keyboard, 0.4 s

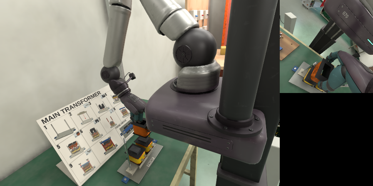R -37 368 505, -1 100 -3, 83 -1 -56, 63, tips 15 8 125, 24 85 125, 6 85 125, -10 42 56, -22 42 51. Base. Camera 539, -5 42 91, 99 12 0

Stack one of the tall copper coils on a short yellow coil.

> f11 x15
